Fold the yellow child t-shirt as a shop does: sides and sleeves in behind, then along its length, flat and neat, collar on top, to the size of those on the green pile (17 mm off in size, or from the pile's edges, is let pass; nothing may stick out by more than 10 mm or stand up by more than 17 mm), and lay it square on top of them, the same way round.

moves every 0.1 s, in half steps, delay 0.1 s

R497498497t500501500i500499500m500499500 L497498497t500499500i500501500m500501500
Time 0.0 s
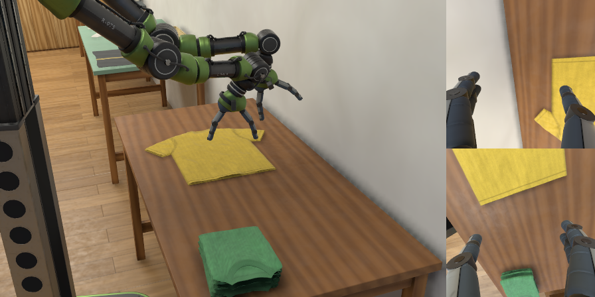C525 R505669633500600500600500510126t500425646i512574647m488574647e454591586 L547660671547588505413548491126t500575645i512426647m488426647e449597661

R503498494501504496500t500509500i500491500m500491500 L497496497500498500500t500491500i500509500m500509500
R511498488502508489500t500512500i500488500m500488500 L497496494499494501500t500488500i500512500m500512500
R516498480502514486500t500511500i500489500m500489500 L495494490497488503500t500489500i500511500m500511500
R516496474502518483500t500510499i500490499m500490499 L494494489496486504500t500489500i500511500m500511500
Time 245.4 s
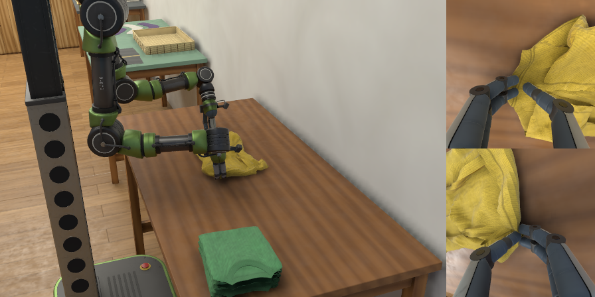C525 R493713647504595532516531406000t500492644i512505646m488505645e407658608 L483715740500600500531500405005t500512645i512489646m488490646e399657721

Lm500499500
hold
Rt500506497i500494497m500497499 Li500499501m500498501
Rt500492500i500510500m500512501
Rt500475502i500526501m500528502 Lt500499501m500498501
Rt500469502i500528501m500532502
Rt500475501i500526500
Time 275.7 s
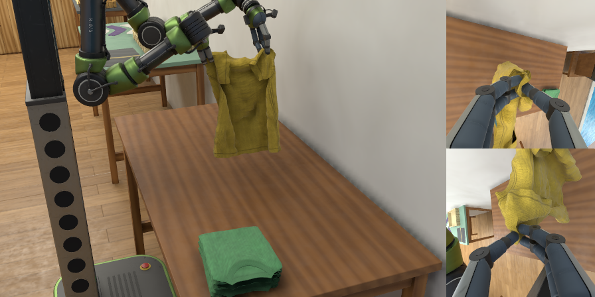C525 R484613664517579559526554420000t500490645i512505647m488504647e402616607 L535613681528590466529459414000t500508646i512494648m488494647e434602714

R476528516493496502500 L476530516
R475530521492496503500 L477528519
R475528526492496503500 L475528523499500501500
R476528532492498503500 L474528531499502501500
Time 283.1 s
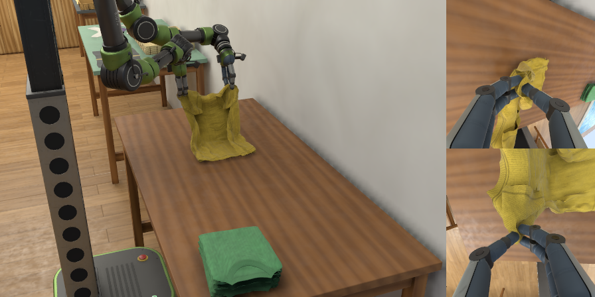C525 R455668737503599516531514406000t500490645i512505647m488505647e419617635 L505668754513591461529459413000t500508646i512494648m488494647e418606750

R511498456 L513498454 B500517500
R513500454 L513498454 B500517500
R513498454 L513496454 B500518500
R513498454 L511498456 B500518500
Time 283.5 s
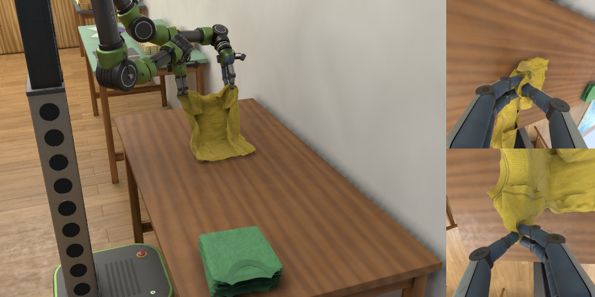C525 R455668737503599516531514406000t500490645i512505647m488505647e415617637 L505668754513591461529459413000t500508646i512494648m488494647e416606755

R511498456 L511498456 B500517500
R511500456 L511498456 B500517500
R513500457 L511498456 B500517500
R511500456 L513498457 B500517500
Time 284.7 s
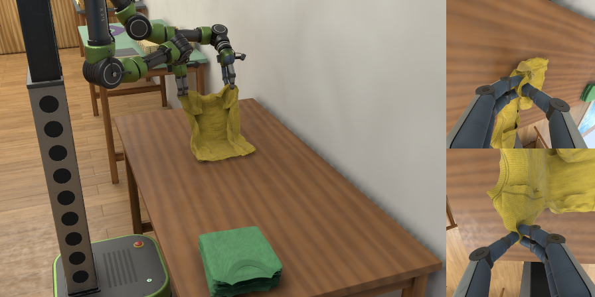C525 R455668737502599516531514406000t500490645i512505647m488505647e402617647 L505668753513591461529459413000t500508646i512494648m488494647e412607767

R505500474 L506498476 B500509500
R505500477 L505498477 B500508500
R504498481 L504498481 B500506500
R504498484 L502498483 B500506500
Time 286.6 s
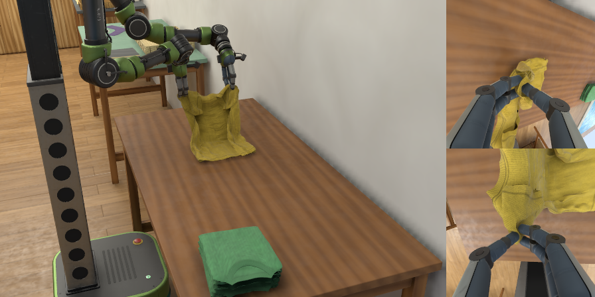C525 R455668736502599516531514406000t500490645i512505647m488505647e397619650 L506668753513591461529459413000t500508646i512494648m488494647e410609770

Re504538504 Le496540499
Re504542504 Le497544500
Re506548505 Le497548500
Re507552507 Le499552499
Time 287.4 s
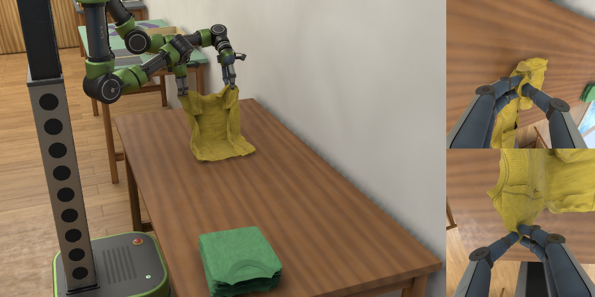C525 R455668736503599516531514406000t500490645i512505647m488505647e399633651 L506668753513591462529459413000t500508646i512494648m488494647e409623770

Re513556512 Le504552501
Re515556514 Le507552501
Re516556515 Le507552501
Re517556516 Le509552503
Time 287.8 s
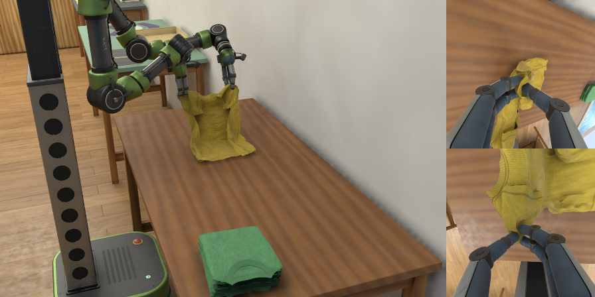C525 R455668736503599516531514406000t500490645i512505647m488505647e400642653 L506668753513591462529459413000t500508646i512494648m488494647e409632770

Re517554516 Le509548503
R497500500e517548516 L497500500e509542503
Re516540515 Le509536503
Re513532512 Le509528503
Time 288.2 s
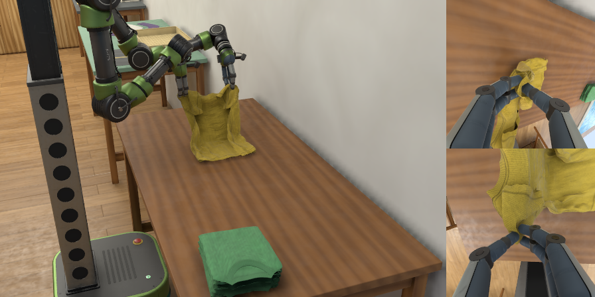C525 R455668736503599516531514406000t500490645i512505647m488505647e403651655 L506668753513591462529459413000t500508646i512494648m488494647e410640770

R499500499e510526510 Le507522501
Re509520508 L499500499
R499500499
hold
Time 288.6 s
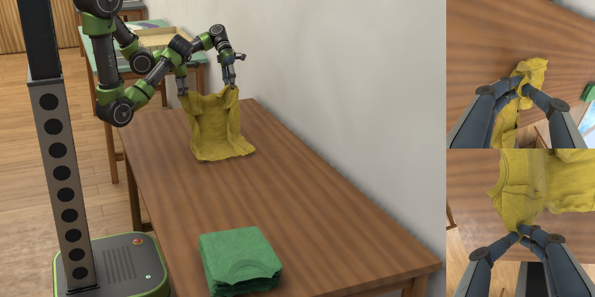C525 R455668736503599516531514406000t500490645i512505647m488505647e404655657 L506668753513591461529459413000t500508646i512494648m488494647e411644770

hold
hold
R495508509497500500500 L495506509
R492514517496500499500 L492512517499500499500
R488520527494500497500 L488520527496500499500
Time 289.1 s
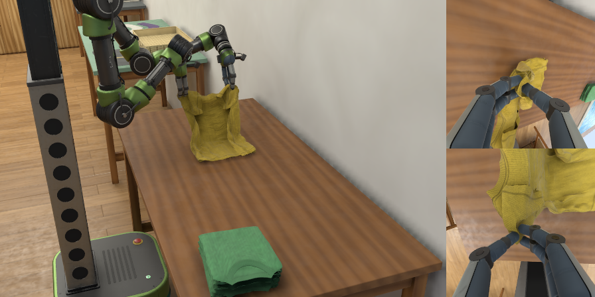C525 R455668736503599515531514406000t500490645i512505647m488505647e405656657 L506668753513591461529459413000t500508646i512494648m488494647e411645770

R487522534494500497500 L487524534
R484526540491500497500 L484528540496500499500
R484528543491500497500 L483530542496502499500
R482532546490500496500 L483534544496502499500
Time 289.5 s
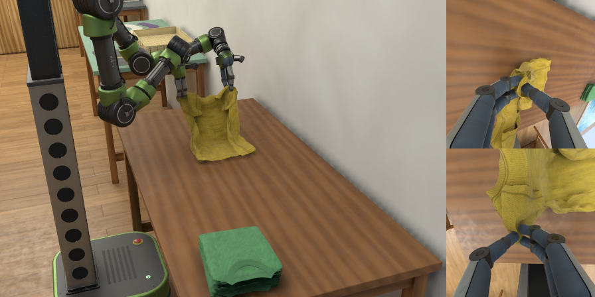C525 R453673742504599511531509405000t500490645i512505647m488505647e407656660 L504672759514590459528457414000t500508646i512494648m488494647e409645773

R480536547490500496500 L483534547494500497500
R480538550487500496500 L483538550493500499500
R480538550487500496500 L482540551493500499500
R480540550487500496500 L482542551493500499500
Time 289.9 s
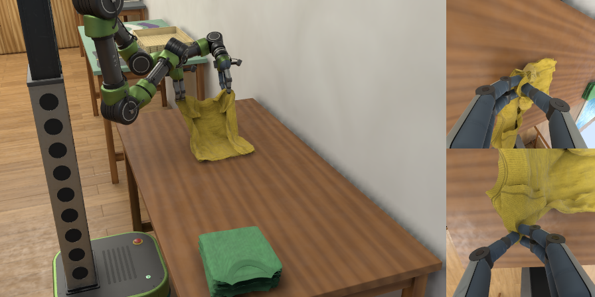C525 R451678749506600505531503405000t500490645i512505647m488505647e408655663 L502678766514589457528454416000t500508646i512494648m488494647e408646775

R480540550487500496500 L482542551493500496500
R482542549486500495500 L482542549493500496500
R483542547486500495500 L483542547490500496500
R483544544486500495500 L484542543490500496500
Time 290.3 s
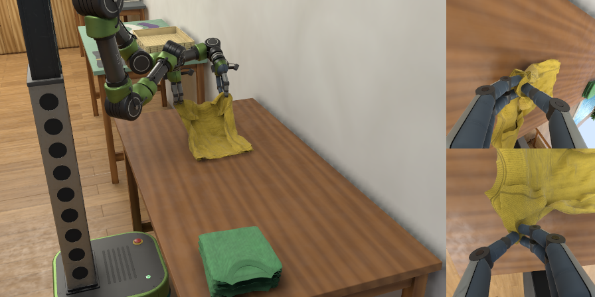C525 R448686758508600496531493405000t500490645i512505647m488505647e411654671 L499685775516586452527449418000t500508646i512494648m488494647e407645779

R483542542486500495500 L486544541490500496500
R484542537486500495500 L486542539490500496500
R484540534486500495500 L488540536490500496500
R487538532489500495500 L488538533490500496500
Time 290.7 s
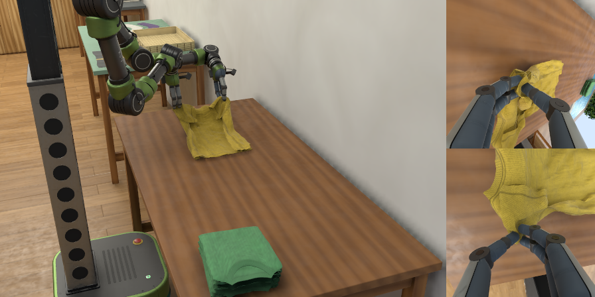C525 R446692764511599488531485406000t500490645i512505647m488505647e412653677 L497692781517583447526445421000t500508646i512494648m488494647e407644782

R490536529489500495500 L490536529490500496500
R489532526490500496500 L489532526491500497500
R489528523490500496500 L491530522491500497500
R489526520491500497500m500488494 L492526520493500499500
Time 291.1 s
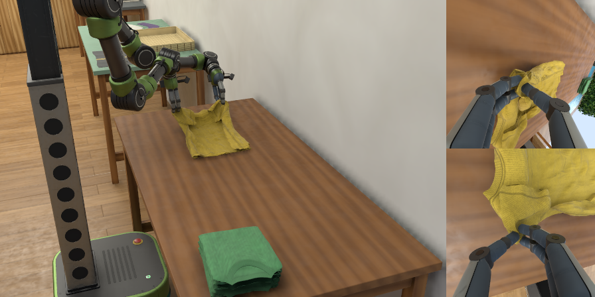C525 R444699770514597480530477407000t500490645i512505647m488505647e413651684 L495699787519579442524439425000t500508646i512494648m488494647e410641788

R492522517491500497500 L493522516494500497500
R495514511 L495514511
L496506504499500499500
L497500500
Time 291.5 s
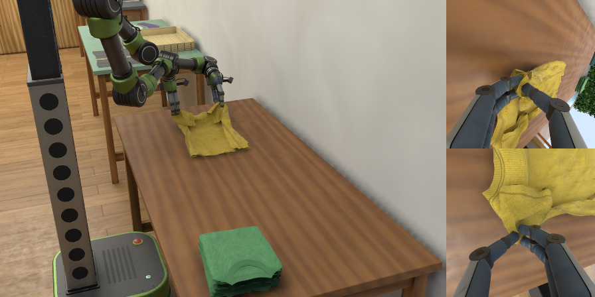C525 R443702773515596476530473408000t500490645i512505647m488505647e413650688 L494702790520577439524436427000t500508646i512494648m488494647e412639790

hold
hold
hold
hold
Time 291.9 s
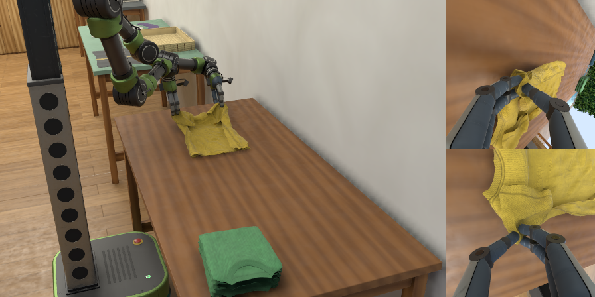C525 R443702773515596476530472409000t500490645i512505647m488505647e413650688 L494702790520577439524436427000t500508646i512494648m488494647e412639791

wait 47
R500504497 L499502499
R499512499 L499508499
R499518499499500499500 L500514497
R499524499 L500520497
R499526499 L501522496
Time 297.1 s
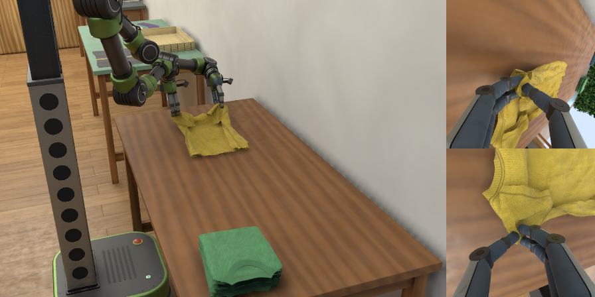C525 R443704773515596475530472409000t500490645i512505647m488505647e413649688 L494704790520577439524436427000t500508646i512494648m488494647e414638792

R498528496499500499500 L500524494500500500500
R498528496 L501522490
R500526494497500500500 L502520486
R500524494 L504518484
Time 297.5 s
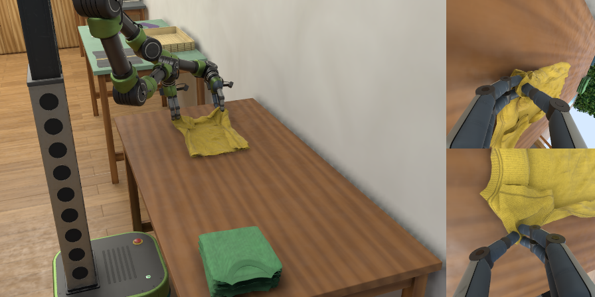C525 R443708773516595475529471409000t500490645i512505647m488505647e413649688 L494708789520577439524436427000t500508646i512494648m488494647e416636793

R500520494 L502516483
R500518494499500499500 L504512484
R500514494 L504510484
R500510494
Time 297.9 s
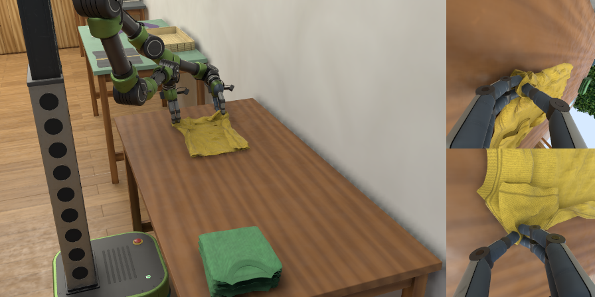C525 R443713772516595473529470409000t500490645i512505647m488505647e413649689 L495711787520577439524436427000t500508646i512494648m488494647e419633794

hold
L498498496
hold
hold
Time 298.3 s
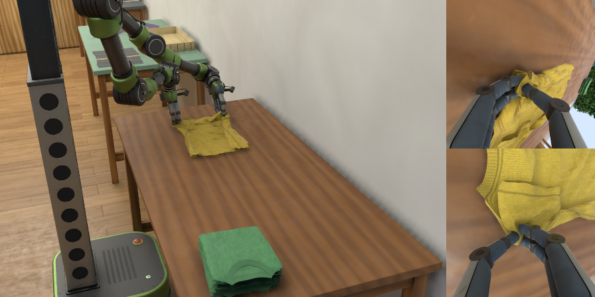C525 R443714772516595473529469409000t500490645i512505647m488505647e413649689 L496712786520577439524436427000t500508646i512494647m488494647e420633794

hold
Rt500515493i500489494 Lt500484492i500513493
Rt500508496i500496497m500496497 Lt500492495i500506496m500505497
Rt500494499i500510499m500510499 Lt500506499i500492499m500491500
Rt500485500i500519500m500519499 Lt500517500i500482500m500482500
Rt500482501i500520500m500520500 Lt500519501i500481500m500480501
Ri500515501 Li500485500m500484500
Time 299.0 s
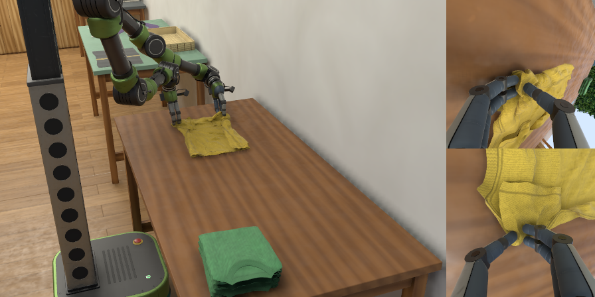C525 R443714772516595473529469409021t500480645i512519646m488519646e413649689 L496712786520577439524436427022t500521645i512481647m488481647e420633794

Rt500491501i500507500m500507500 Lt500506500i500493500m500493500
Rt500493501i500502500m500502500 Li500498500
Rt500494501 Lt500499500
Rt500494501
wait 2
Rt500497501
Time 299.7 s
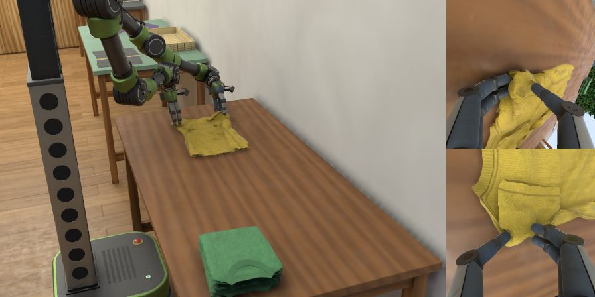C525 R443713772516595473529470409034t500474645i512525646m488525646e413649689 L496712786520577439524436427034t500526646i512474647m488475646e420633794

Rt500503499i500496499m500496499
Rt500509498i500492498m500492498
R497498500t500511497i500491498m500491498 L496496502
R496494504 L495492506503500500500m500498501
R497488509501500501500t500503500i500497500m500497500 L495488511504500501500
R496484510504500501500t500499502i500500501m500500501 L493484513507500501500
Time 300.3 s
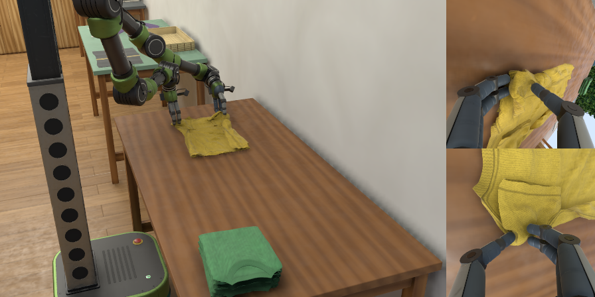C525 R443713773516595473529469409015t500485642i512517645m488517645e413649689 L496712787520577439524436427034t500526646i512474647m488475647e418634793

R497476509506500503500t500497502 L493478516510500504500m500500499
R496468507509500503500t500490503i500507502m500507502 L492470514514500505500
R497456500511500502500i500508501m500508501 L492458512520500508500m500501500
R497444494516500504500 L492446506526500508500
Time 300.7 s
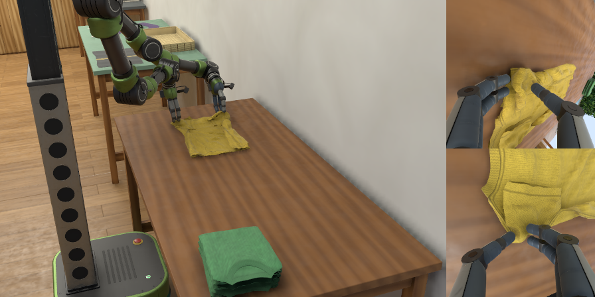C525 R443710774515596476530472409020t500482644i512518646m488518646e413649689 L495709790519580443525440424034t500526646i512474647m488475646e415637792

R497430486521500506500 L493432499531500510500
R497418480523500508500i500501500m500501500 L493420493536500512500
R498414473526500508500t500499500 L494414489539500512500
R499414472526500508500 L495416487539500512500
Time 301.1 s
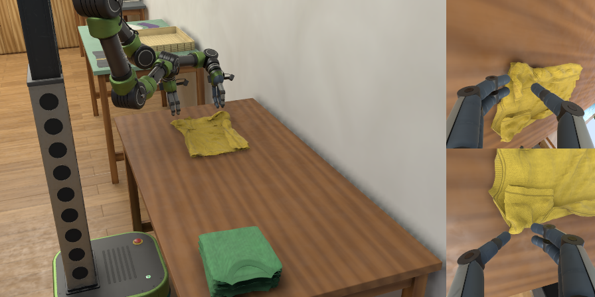C525 R442700773512598486530483406033t500475646i512525646m488525646e412651683 L494700791514589457528455415034t500526646i512474647m488475647e409643785

R499422475523500508500 L495422487534500510500
R499434477519500507500 L497434489530500509500
R499456483513500504500 L497454492
R498476490 L498476496510500504500
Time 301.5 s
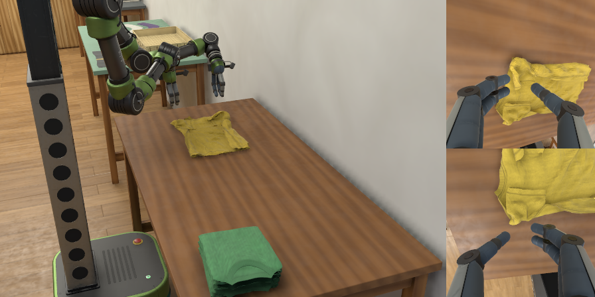C525 R442686769507600500531498405034t500474646i512525646m488525646e411653675 L493686790508597478530476408034t500526646i512475647m488475647e407645780

R498490496
hold
hold
L498498496
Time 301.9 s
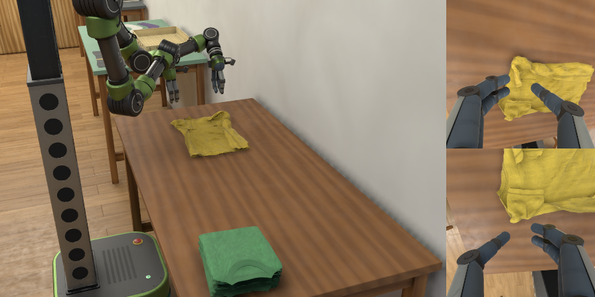C525 R442684769507600502531500405034t500474646i512525646m488525646e411654675 L493684790507598480530479407034t500526646i512475647m488475647e407645779

R506502500t500502499i500499500m500499500
R516510504500500503500t500507498i500495499m500495499
R527518509499500504500t500503499i500499500m500499500
R539526514499500507500t500507498i500495499m500495499
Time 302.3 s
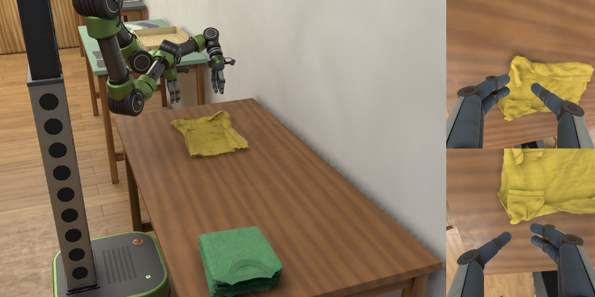C525 R443685769506600502531500405029t500477645i512523646m488523646e411653675 L493684789507598480530479407034t500526646i512475647m488475647e407645779

R546532518499500507500t500500501i500499500m500499500
R549536518499500507500t500506499i500495499m500495499
R547540517497500506500t500497502i500501501m500501501
R544542514497500506500t500497501
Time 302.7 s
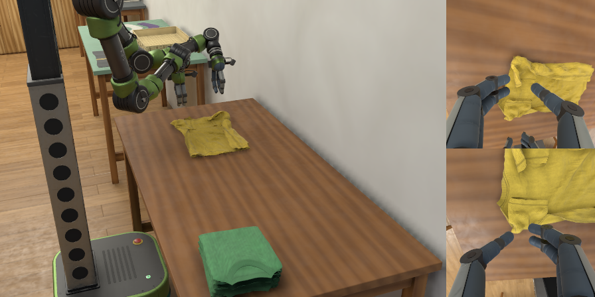C525 R452692773502600500531500405021t500481644i512520646m488520646e416652681 L493684789506598480530479407034t500526646i512475647m488475647e407645779

R540542513
R531542510
R524540509
R519540507
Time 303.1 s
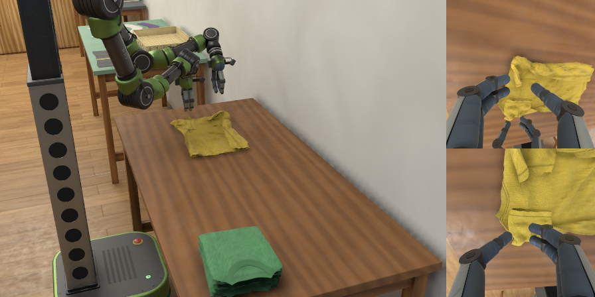C525 R457698775500600500531500405027t500477645i512522647m488522647e419650684 L493684789507598480530479407034t500526646i512475647m488475647e407645779

R513536504
R509530503
R504522501
hold
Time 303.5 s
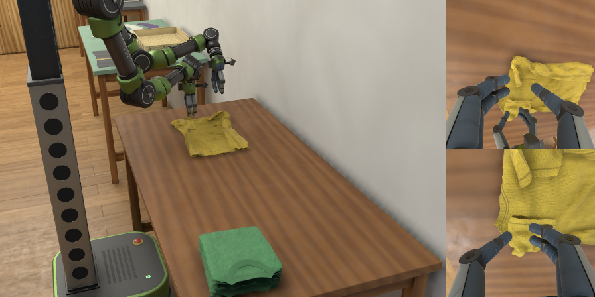C525 R459704776500600500531500405027t500477645i512522647m488522647e420649685 L493684789507598480530479407034t500526646i512475647m488475647e407645779

hold
R500500497
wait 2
R499506499
R499512499
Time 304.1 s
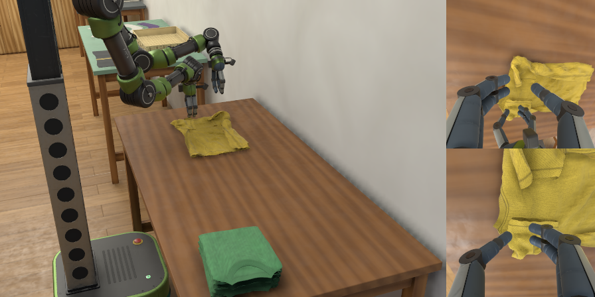C525 R460705776500600500531500405027t500477645i512522647m488522647e420649685 L493684789506598480530479407034t500526646i512475647m488475647e407645779

R497522500
R499526501
R499530501
R500532500
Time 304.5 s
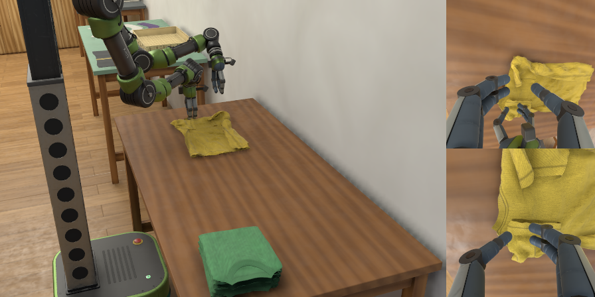C525 R460708776500600500531500405027t500477645i512522647m488522647e421649685 L493684789506598480530479407034t500526646i512475647m488475647e407645779

R499528499
R499524499
R499514499
R499508499
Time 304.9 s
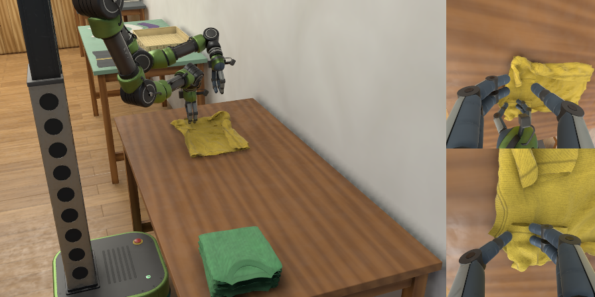C525 R460713777500600500531500405027t500477645i512522647m488522647e421649686 L493684789506598480530479407034t500526646i512475647m488475647e407645779

hold
hold
hold
Rt500505500i500495500m500495500
hold
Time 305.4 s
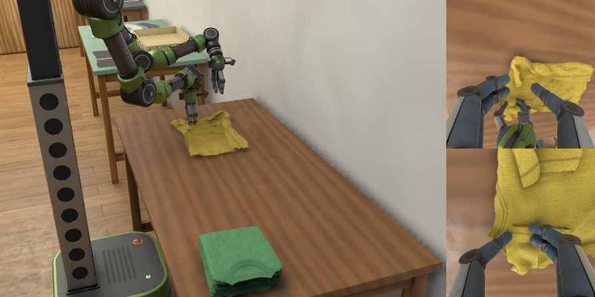C525 R460714777500600500531500405027t500477645i512522647m488522647e421649686 L493684789507598480530479407034t500526646i512475647m488475647e407645779

Rt500505500i500495500m500495500
Rt500505500i500495500m500495500
Rt500505500i500495500m500495500
Rt500505500i500495500m500495500
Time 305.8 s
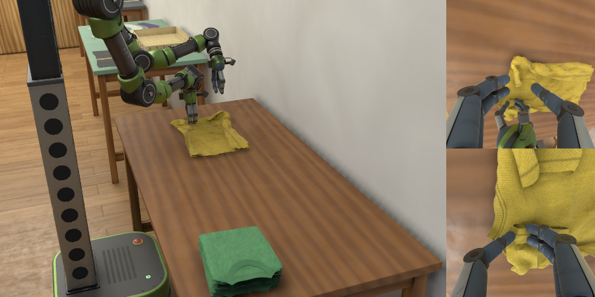C525 R460714777500600500531500405016t500484645i512516647m488516647e421649686 L493684789506598480530479407034t500526646i512475647m488475647e407645779

Rt500505500i500494500m500494500
Rt500505500i500494500m500494500
Rt500505500i500494500m500494500
Rt500505500i500494500m500494500
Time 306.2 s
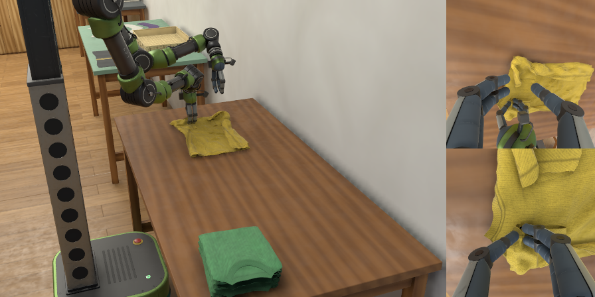C525 R460714777500600500531500405004t500489646i512510647m488510647e421649686 L493684789506598480530479407034t500526646i512475647m488475647e407645779

Rt500505500i500494500m500494500
Rt500505500i500494500m500494500
Rt500506499i500493499m500493499
Rt500505498i500495498m500495498
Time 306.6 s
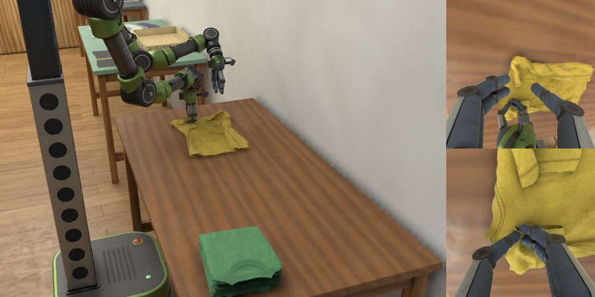C525 R460714777500600500531500405000t500493647i512505648m488506648e421649686 L493684789506598480530479407034t500526646i512475647m488475647e407645779

Rt500511495i500491496m500490496
Rt500516493i500487494m500487494
Rt500517491i500486493m500486493
Rt500516492
Rt500516492
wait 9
R496492496
R491484495
R486476492
R481470491
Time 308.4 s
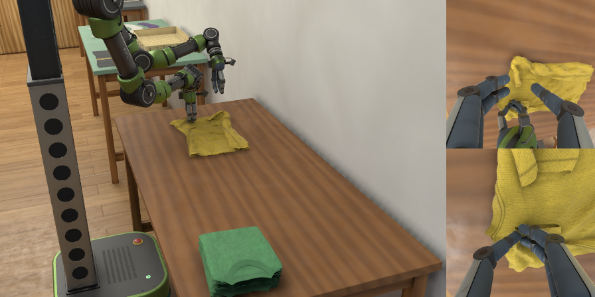C525 R459712776500600500531500405000t500493646i512505648m488505648e420649685 L493684789506598480530479407034t500526646i512475647m488475647e407645779

R480466489
R480464492
R483468492
R484474493
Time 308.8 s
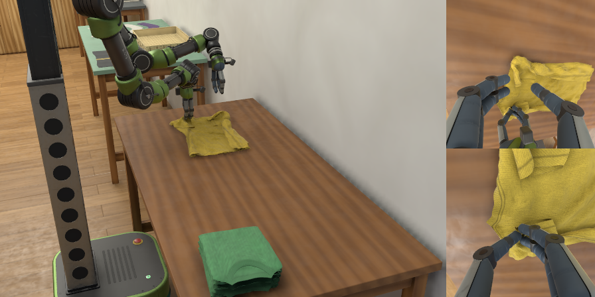C525 R456707775500600500531500405000t500493646i512505648m488505648e418650683 L493684789506598480530479407034t500526646i512475647m488475647e407645779

R490482493
hold
hold
hold
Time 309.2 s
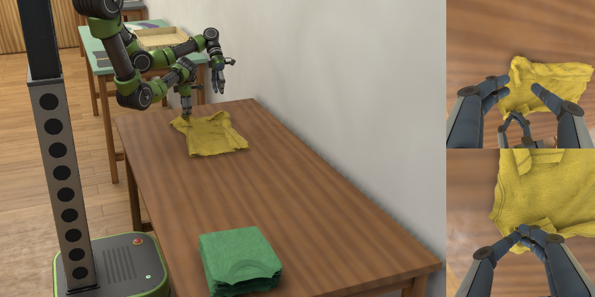C525 R455705775500600500531500405000t500493646i512505648m488505648e418651682 L493684789506598480530479407034t500526646i512475647m488475647e407645779

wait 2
R491490495501500499500 L497502497503500500500t500501500i500499500m500499500
R481482491501500496500 L494506495506500503500
R473472488504500493500 L494510492509500503500
R466468484504500490500 L493512490510500504500
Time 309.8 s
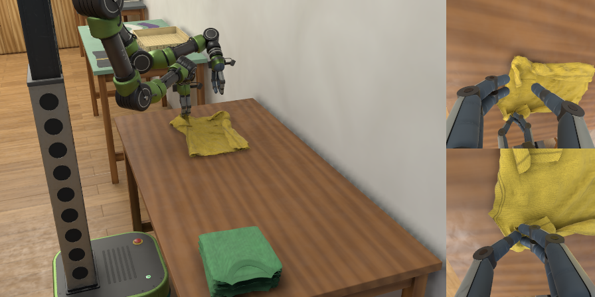C525 R453703774501600500531500405000t500493646i512505648m488505648e417651682 L493685789506598481530481407035t500527646i512474647m488474647e407645779

R463464481504500490500 L491514489511500502500
R460464479502500489500 L488516489513500504500
R455468477504500487500 L488518489513500504500
R451474476505500486500 L487520488514500505500
